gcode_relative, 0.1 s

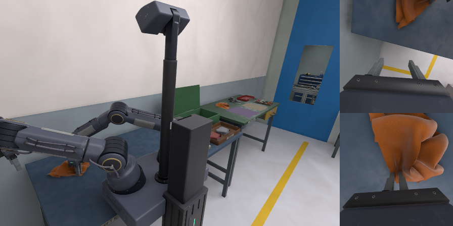R 455 225 813, 0 0 -100, 69 -72 0, 12. L 533 481 942, 2 -14 -99, -99 -17 0, 70. Base. Camera -515 498 1523, 65 -68 -33, -71 -70 6

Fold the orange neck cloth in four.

T1 G91 G1 X0.0 Y0.0 Z0.0 A0.0 B0.0 C0.0 S11.7
